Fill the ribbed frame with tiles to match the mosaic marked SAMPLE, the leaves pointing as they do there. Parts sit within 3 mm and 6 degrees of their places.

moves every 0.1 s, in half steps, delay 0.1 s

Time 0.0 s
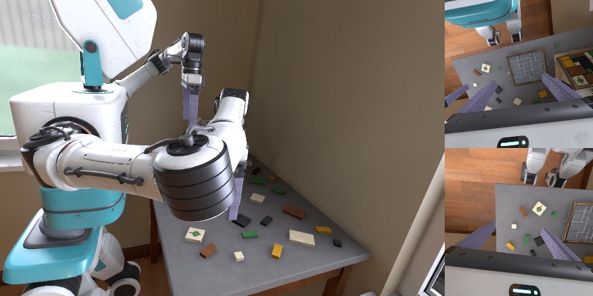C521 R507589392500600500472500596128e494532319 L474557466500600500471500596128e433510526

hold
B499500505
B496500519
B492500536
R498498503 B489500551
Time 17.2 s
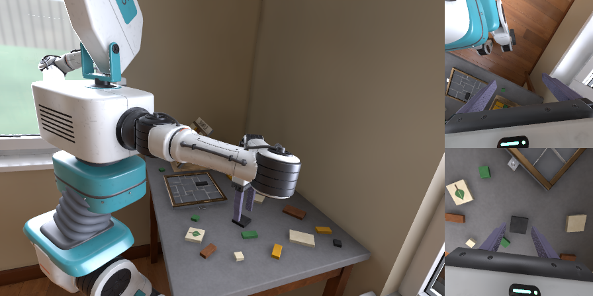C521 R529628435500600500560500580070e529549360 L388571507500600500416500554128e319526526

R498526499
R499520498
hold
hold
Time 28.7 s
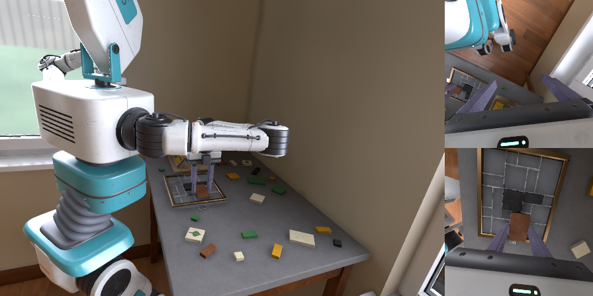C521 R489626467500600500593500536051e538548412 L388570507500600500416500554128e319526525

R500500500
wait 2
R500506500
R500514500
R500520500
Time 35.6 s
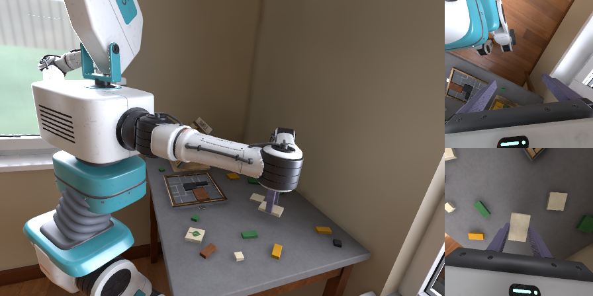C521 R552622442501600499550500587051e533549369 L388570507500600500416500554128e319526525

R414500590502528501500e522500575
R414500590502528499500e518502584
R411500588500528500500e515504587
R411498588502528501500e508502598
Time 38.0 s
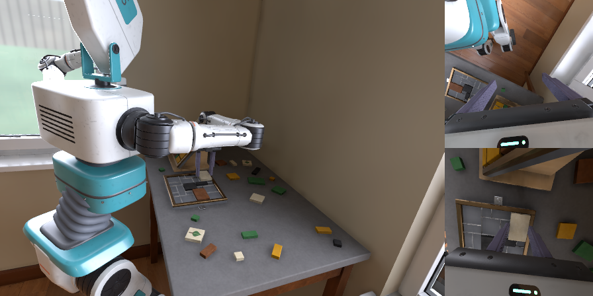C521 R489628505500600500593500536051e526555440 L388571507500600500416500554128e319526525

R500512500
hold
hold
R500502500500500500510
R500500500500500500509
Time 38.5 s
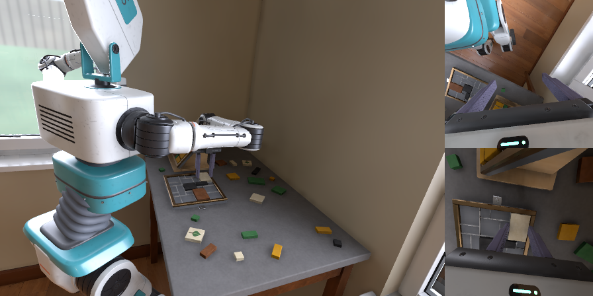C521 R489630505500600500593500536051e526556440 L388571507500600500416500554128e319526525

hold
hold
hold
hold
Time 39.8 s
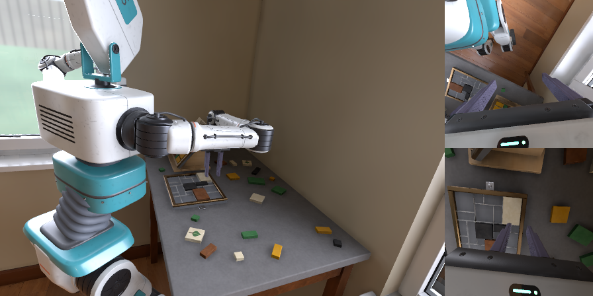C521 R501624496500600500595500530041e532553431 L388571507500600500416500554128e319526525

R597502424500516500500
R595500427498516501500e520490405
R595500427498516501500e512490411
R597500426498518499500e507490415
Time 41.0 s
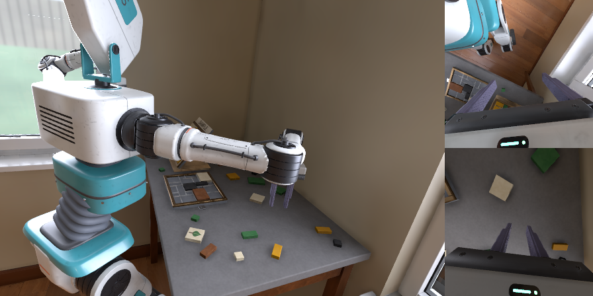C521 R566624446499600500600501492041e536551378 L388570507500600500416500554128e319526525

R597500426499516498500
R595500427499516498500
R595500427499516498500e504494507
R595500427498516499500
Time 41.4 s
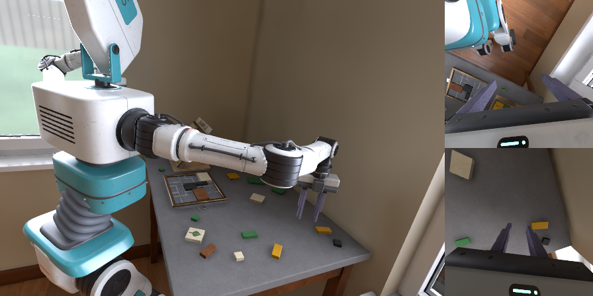C521 R587624429499600501598501480041e535551375 L388570507500600500416500554128e319526525

R594500429498516499500
R574508445499512498500
R550514465499508496500
R527516484
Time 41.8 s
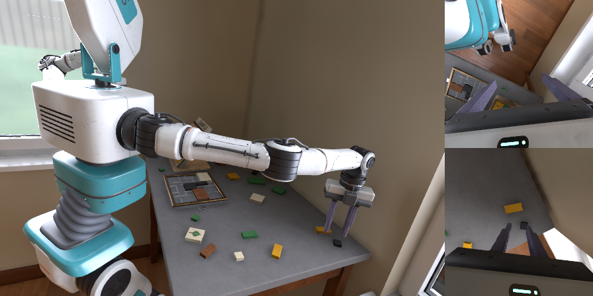C521 R605625415499600501595501469041e537551383 L388571507500600500416500554128e319526525

R509514495
R502508499
hold
hold
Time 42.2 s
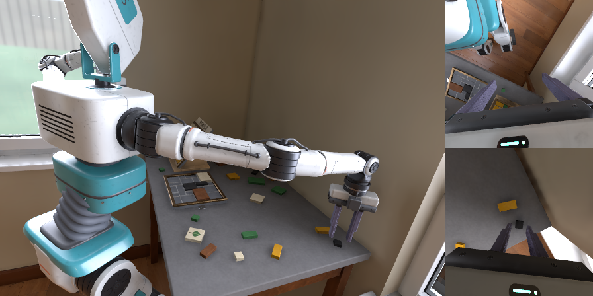C521 R607628414500600500595500469041e538552385 L388570507500600500416500554128e319526525

R503514503500498500500
R504528505500496500500
R503528503500496500500
R502518499
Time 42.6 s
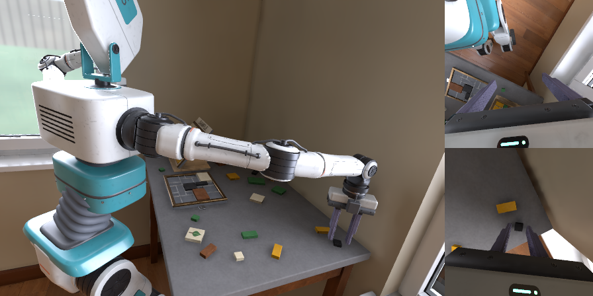C521 R607631414500600500595500470041e538554387 L388571507500600500416500554128e319526525

R500508500
hold
hold
R500500500500500500473
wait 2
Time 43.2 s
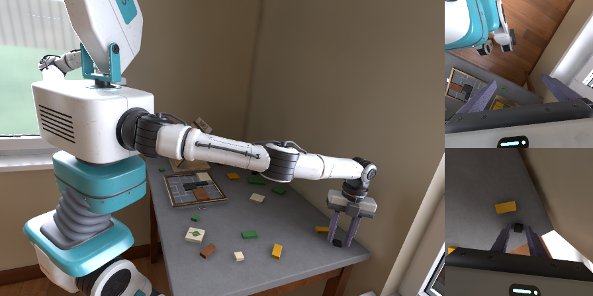C521 R608633414500600500596500471041e538555388 L388571507500600500416500554128e319526525

hold
hold
hold
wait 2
R497484503
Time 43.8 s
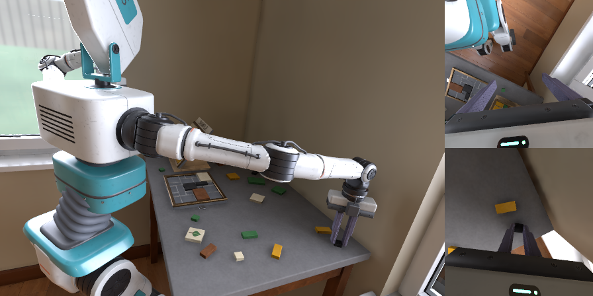C521 R608633414500600500596500471023e538555388 L388571507500600500416500554128e319526525

R490466507
R475460515500496500500
R455464525501494502500
R429470543501490502500
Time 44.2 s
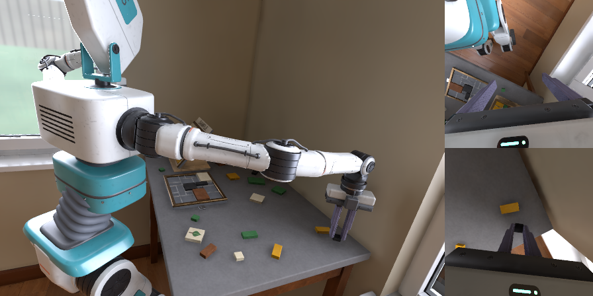C521 R606628416501600500596499471023e537552384 L388571507500600500416500554128e319526525

R407476558501488502500
R396486564501486502500
R392496567501486502500
R390500567501486502500
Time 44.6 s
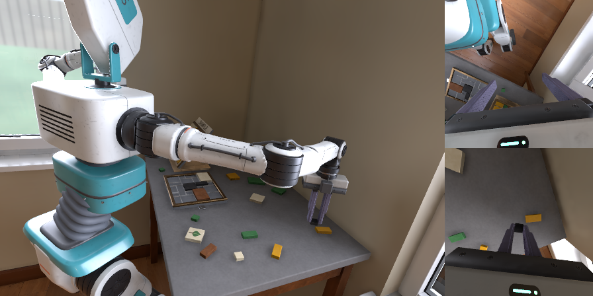C521 R586622428501600500598499481023e535550373 L388571507500600500416500554128e319526525

R390500567501486502500
R390502567501486504500
R391502569501486504500e509496524
R391502569501486502500e513496538
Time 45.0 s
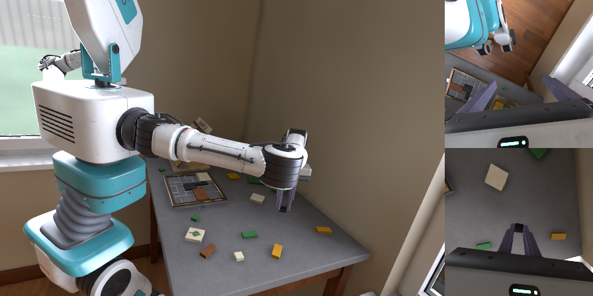C521 R562622442501600500600499491023e535550373 L388570507500600500416500554128e319526525

R391502569501484502500e514500548
R390500567501484502500
R392500567501486502500
R392500567501486502500
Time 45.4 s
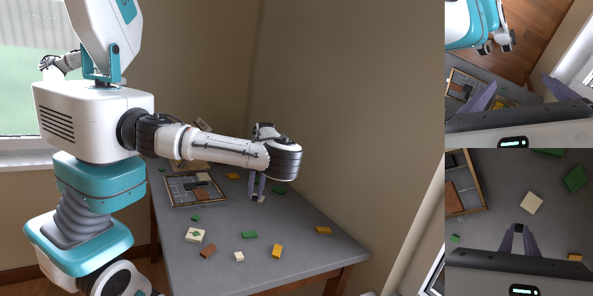C521 R538622458501600500600499503023e537550383 L388571507500600500416500554128e319526525

R392500567501486502500
R392500565501486502500
R392500565501486502500e494502600
R392500567500486500500e486496608
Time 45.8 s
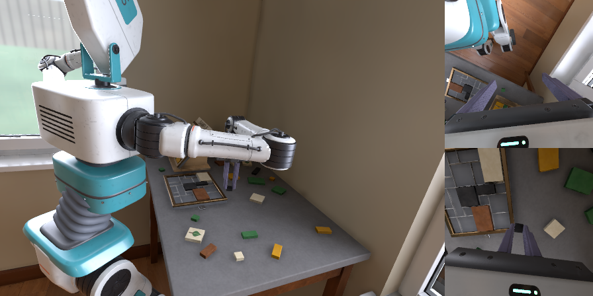C521 R517622470500600500599500512023e539552402 L388570507500600500416500554128e319526525

R393500569500486500500
R392500567501486502500
R392498567502486501500
R392500567502486501500
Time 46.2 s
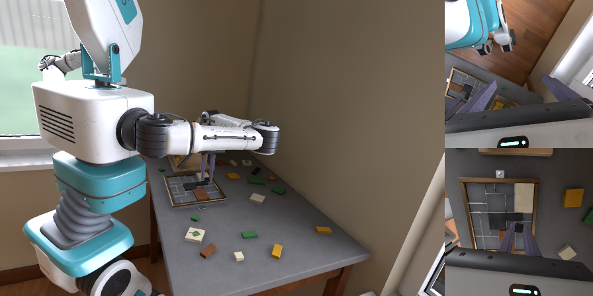C521 R490622487500600499597500524023e533552427 L388571507500600500416500554128e319526525

R396502564501486502500
R417508551501488502500
R444514535502492501500
R470514519
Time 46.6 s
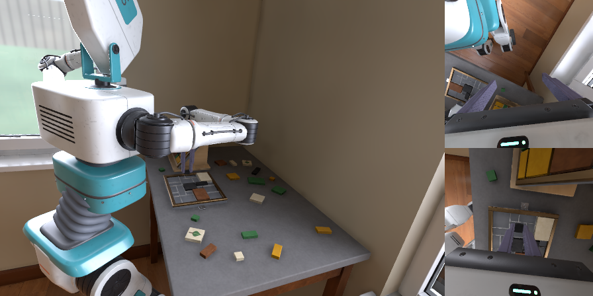C521 R468623501500600499594500534023e521553448 L388571507500600500416500554128e319526525

R490510507
R498508501
R500506500
hold
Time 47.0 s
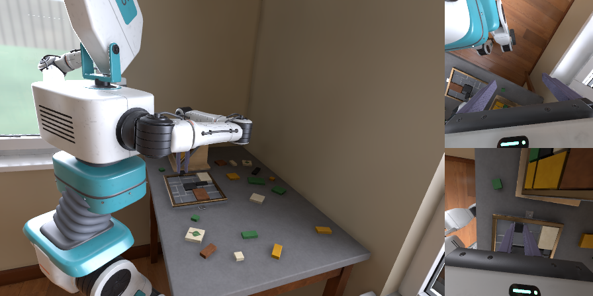C521 R464625503500600500594500535023e518555451 L388570507500600500416500554128e319526525

hold
hold
R499510498499498498500
R501518498
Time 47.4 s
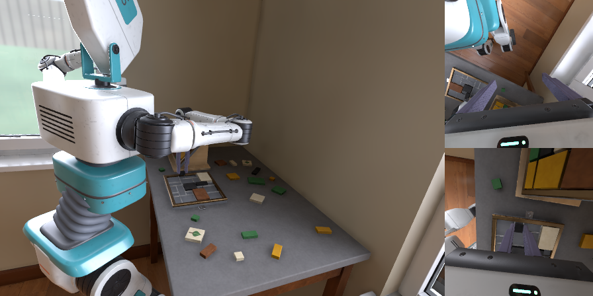C521 R464626503500600500594500535023e518555451 L388571507500600500416500554128e319526525

R502522499
R502520501
R500512500
hold
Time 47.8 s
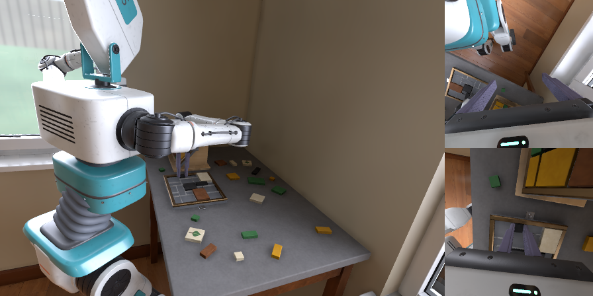C521 R464630503500600500593500536023e517557451 L388571507500600500416500554128e319526525

hold
R500502500500500500510
R500500500500500500509
hold
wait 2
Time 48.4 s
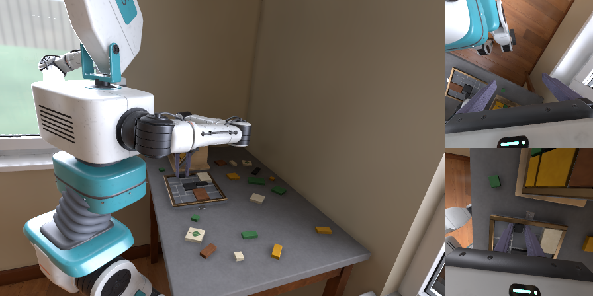C521 R464630503501600500593500536032e517557451 L388571507500600500416500554128e319526525

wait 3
R496482501
R491466505500496500510
R479470514500490500500
R467484524500484500500
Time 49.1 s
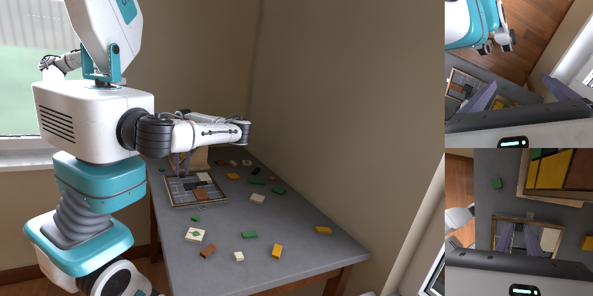C521 R464628503500600500593500536032e517556452 L388570507500600500416500554128e319526525

R445494539500472500500
R424498553500462500500
R415500558500458500500
R419500557500460500500
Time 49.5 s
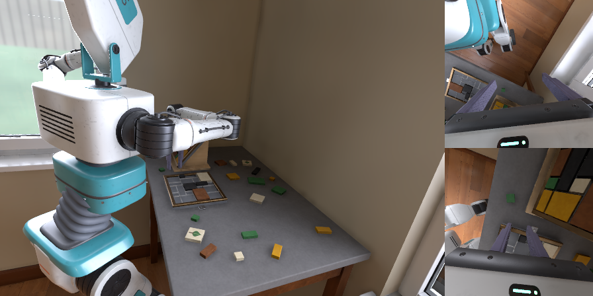C521 R451624512500600499583500555042e506554461 L388570507500600500416500554128e319526525

R438506545502470501500
R459514531502480501500
R480518516502488501500
R492514507
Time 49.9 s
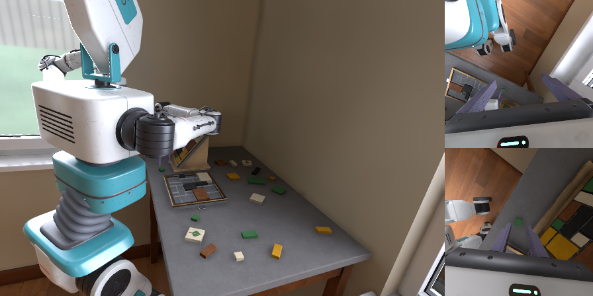C521 R437626521500600499568500573042e491555469 L388571507500600500416500554128e319526525

R498508501
hold
R502500499500500500500
hold
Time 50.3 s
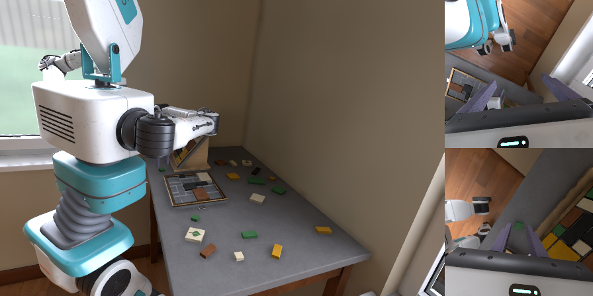C521 R436628522500600500566500575042e490556470 L388570507500600500416500554128e319526525

R500502500500502500500
R499514498500512500500
R499526496500522500500
R499526496500516500500
R499520498500506500500
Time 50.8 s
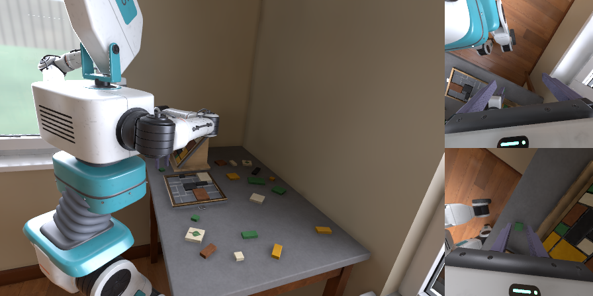C521 R436631522500600500573500569042e490558470 L388571507500600500416500554128e319526525

hold
hold
R500500500500500500472
hold
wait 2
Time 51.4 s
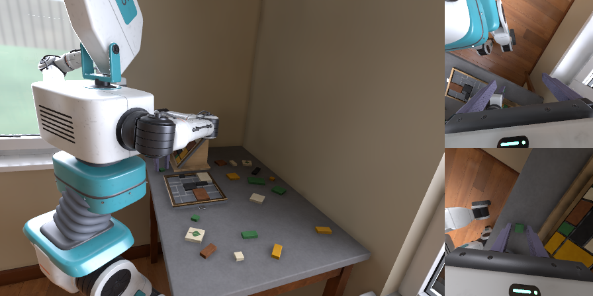C521 R436633521500600500575500567042e490559469 L388571507500600500416500554128e319526525

hold
hold
hold
hold
R501482498500498500490
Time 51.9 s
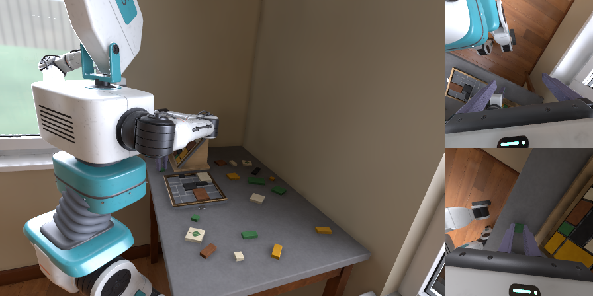C521 R436633521500600500575500567023e490559469 L388571507500600500416500554128e319526525

R504466491500494500500
R512462476500484500500
R521464458500474500500
R534470432500460500500
